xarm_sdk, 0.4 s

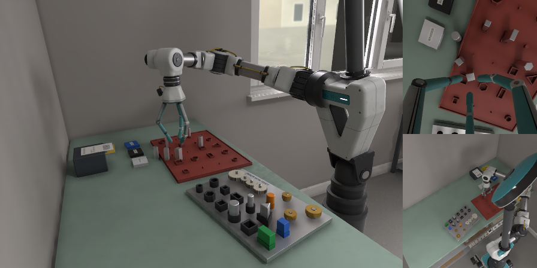R 613 -236 939, -1 0 -100, -100 7 1, 36, tips 0 -24 200, 21 12 200, -21 12 199. Base. Camera 806 703 1301, -28 -90 -34, -95 31 -5
arm.set_servo_cartesian([613.1, -236.5, 938.7, 179.7, 0.1, -94.0])
arm.set_gripper_position(175)
arm.move_thumb(0.0, -24.5, 199.8)
arm.move_index(21.0, 12.1, 199.7)
arm.move_middle(-21.3, 12.2, 199.4)
base.move(0.0, 0.0, 0.0)

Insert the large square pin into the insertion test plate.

arm.set_servo_cartesian([614.3, -240.1, 934.1, 179.8, -0.1, -94.2])
arm.move_index(20.8, 12.7, 199.6)
arm.move_middle(-21.5, 12.4, 199.3)
base.move(0.0, 0.1, 0.0)
